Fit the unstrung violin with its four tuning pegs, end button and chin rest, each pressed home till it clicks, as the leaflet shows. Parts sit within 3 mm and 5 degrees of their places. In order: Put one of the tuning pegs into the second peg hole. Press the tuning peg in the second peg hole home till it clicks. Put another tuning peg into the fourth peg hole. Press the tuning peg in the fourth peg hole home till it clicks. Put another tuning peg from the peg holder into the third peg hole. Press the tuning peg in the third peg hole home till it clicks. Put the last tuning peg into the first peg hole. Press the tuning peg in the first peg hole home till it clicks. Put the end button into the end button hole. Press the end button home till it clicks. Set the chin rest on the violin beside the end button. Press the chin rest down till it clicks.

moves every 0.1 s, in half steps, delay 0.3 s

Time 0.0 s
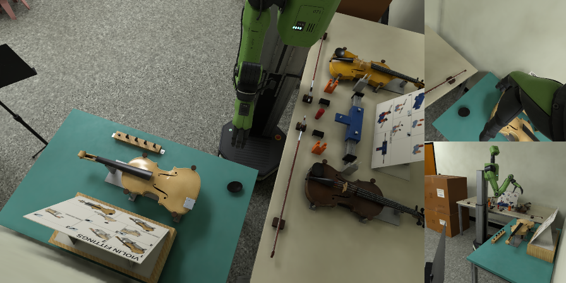C563 R533714376500600500484500401096t515488623i521606624m504606625r487607622e540724443

hold
Rm500498500
Ri498500500m500481499r500489501
Ri496500500m500456485r500458494
Ri495500500m502444462r502436467
Rm502457456r503448447
Ri498500500m502481468r502476456
Rr501496478
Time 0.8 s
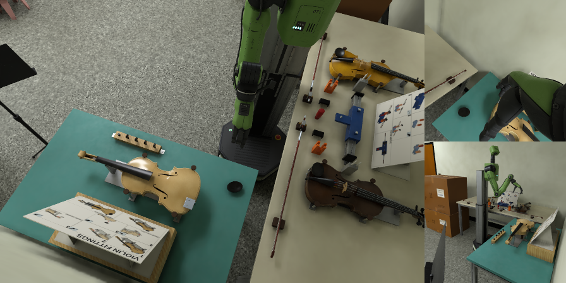C563 R533714376500600500484500401087t515488623i518605624m504574618r487579621e540724443

Rm500499494r500499493
Rm500500495r500500495
B500500502
B500500506
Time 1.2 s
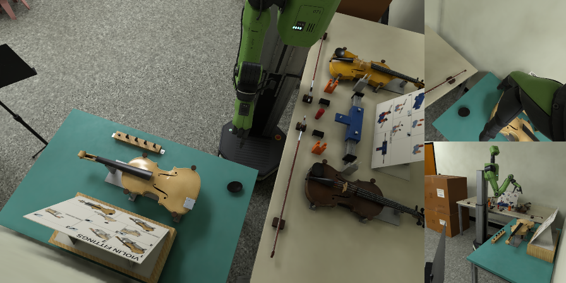C563 R533714376500600500484500401072t515488623i516605624m506544579r490540571e540724443

B500500513
B500500520
B500500526
R502500498 B500500532
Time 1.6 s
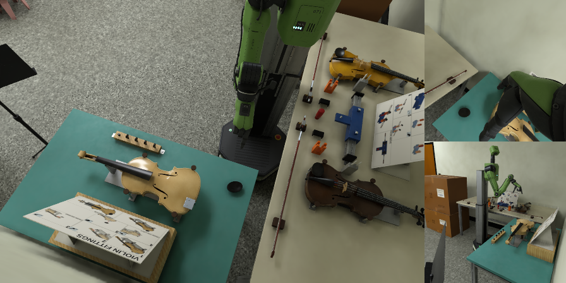C563 R534714376500600500485500401072t515488623i516605624m506544574r490540566e540724442

B500500539
B500500545
B500500550
B500500555
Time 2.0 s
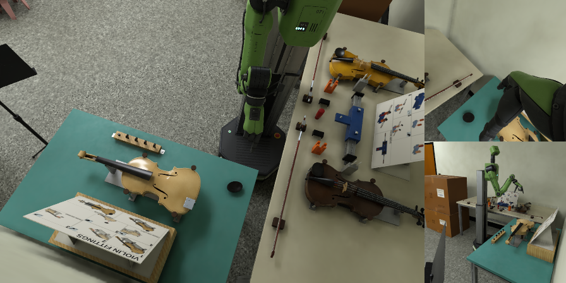C563 R543714371500600500493500400072t515488623i516605624m506544574r490540566e543724439

R502500500 B500500560
B500500564
B500500569
B500500573
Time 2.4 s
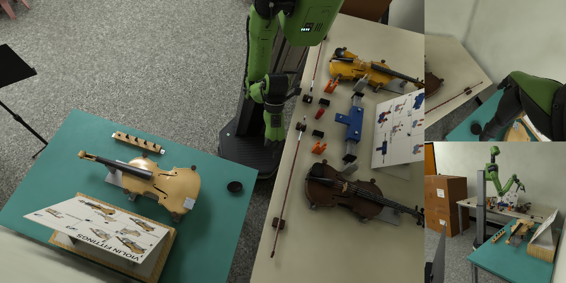C563 R561714365500600500508500400072t515488623i516605624m506544574r490540566e551724433

B500500576
B500500579
B500500582
B500500584
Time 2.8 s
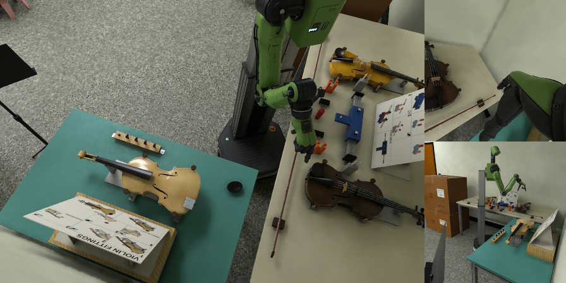C563 R587714362500600500529500404072t515488623i516605624m506544574r490540566e562724426

B500500585
B500500587
B500500588
B500500588
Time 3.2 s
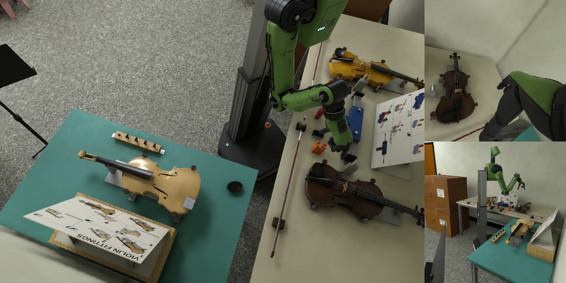C563 R617715365500600500551500414072t515488623i516605624m506544574r490540566e578724421

B500500587
B500500587
B500500586
B500500584
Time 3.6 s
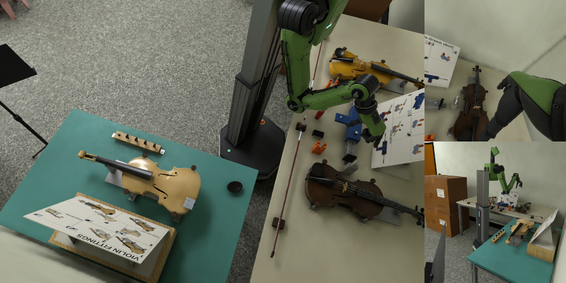C563 R647715376500600500571500430072t515488623i516605624m506544574r490540566e595724420

B500500581
B500500579
B500500575
B500500571
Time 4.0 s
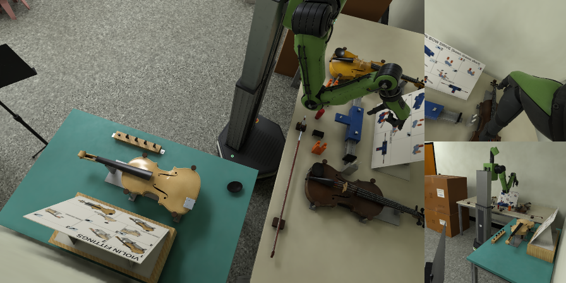C563 R670715391500600500585500447072t515488623i516605624m506544574r490540566e611724423

B500500567
B500500563
B500500559
B500500553
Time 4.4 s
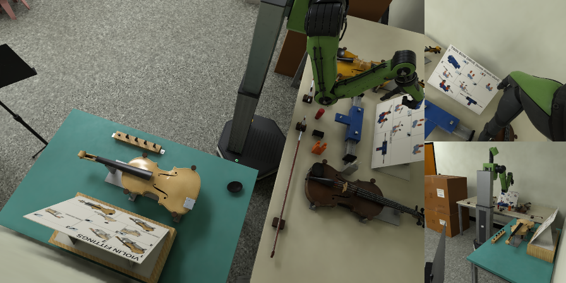C563 R689715411500600500594500467072t515488623i516605624m506544574r490540566e625724429

B500500548
B500500542
B500500536
B500500529
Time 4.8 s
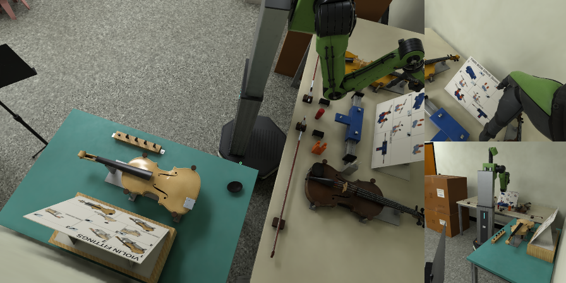C563 R702715431500600500599500486072t515488623i516605624m506544574r490540566e634724436

B500500524
B500500518
R498500498 B500500511
hold
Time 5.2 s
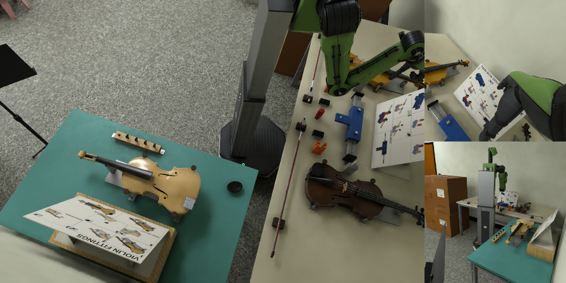C563 R707714443500600500600500496072t515488623i516605624m506544574r490540566e640724442

B494500500
B485500500
B473500500
B463500500
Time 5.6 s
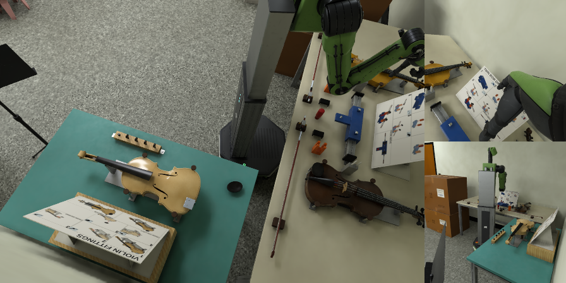C563 R708715446500600500600500498072t515488623i516605624m506544574r490540566e641724443

B453500500
B446500500
B439500500
B435500500
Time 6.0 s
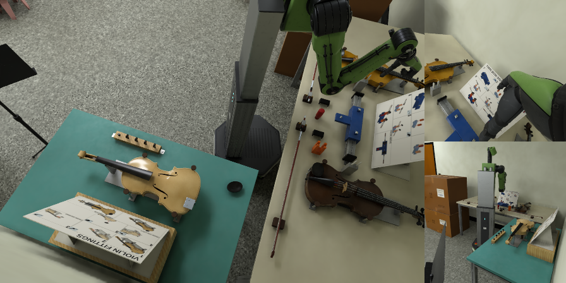C563 R696715446500600500600500499072t515488623i516605624m506544574r490540566e631724443

B432500500
B431500500
B432500500
B435500500
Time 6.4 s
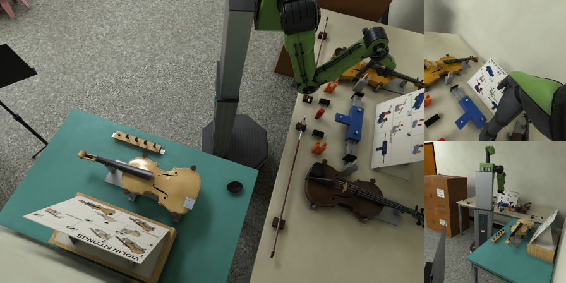C563 R670715446500600500600500499072t515488623i516605624m506544574r490540566e606724444

B440500500
B446500500
B455500500
B464500500
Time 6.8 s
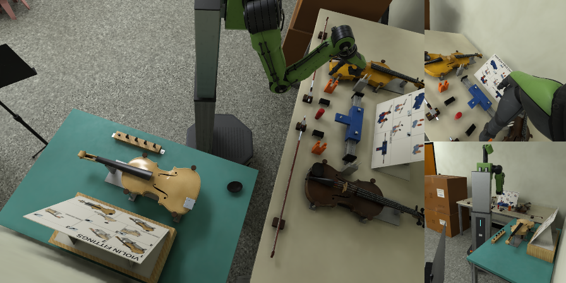C563 R644714447500600500600500499072t515488623i516605624m506544574r490540566e577724444

B475500500
R508502501 B486500500
B495500499
B500500494
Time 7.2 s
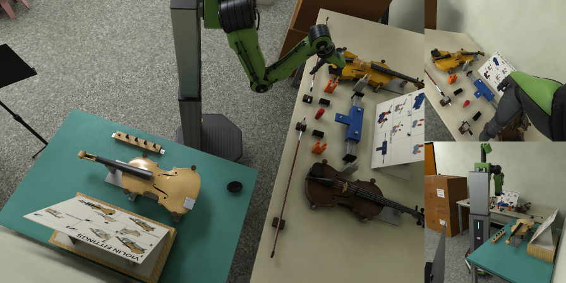C563 R622714447500600500600500499072t515488623i516605624m506544574r490540566e558724444

B501500486
B500500477
B500500469
B500500462
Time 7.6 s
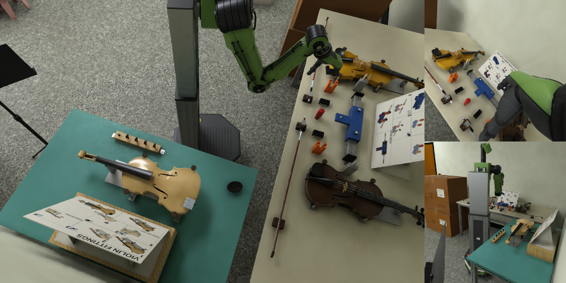C563 R621715446500600500600500498072t515488623i516605624m506544574r490540566e554724444

R498500498 B500500455
B500500448
B500500442
B500500437
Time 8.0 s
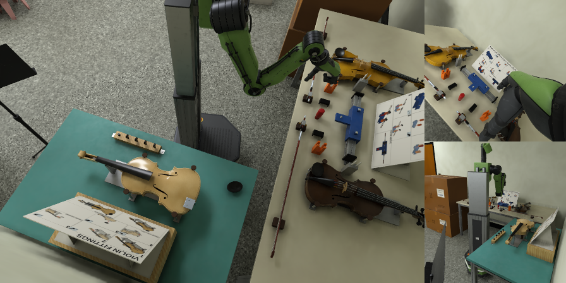C563 R617714437500600500599500490072t515488623i516605624m506544574r490540566e550724440

B500500431
B500500426
B500500422
B500500420
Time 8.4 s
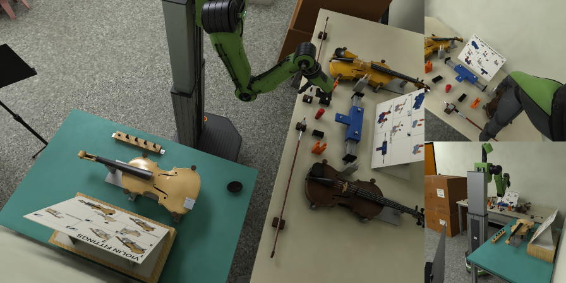C563 R607715418500600500596500473072t515488623i516605624m506544574r490540566e541724433

B500500417
R498500500 B500500415
B500500414
B500500414
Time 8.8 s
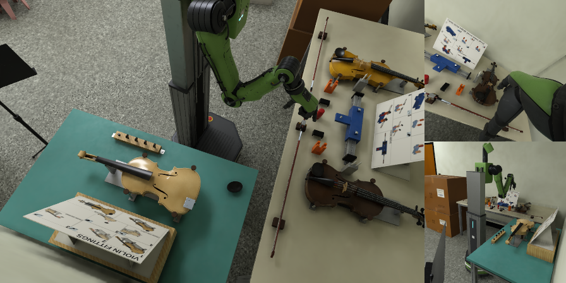C563 R589715397500600500588500452072t515488623i516605624m506544574r490540566e528724426

B500500414
B500500415
B500500418
B500500421
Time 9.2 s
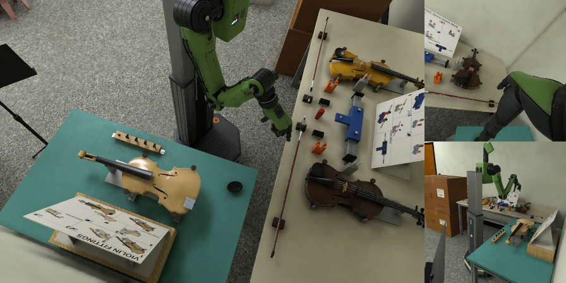C563 R560715377500600500571500430072t515488623i516605624m506544574r490540566e512724421

B500500424
B500500428
B500500433
B500500439
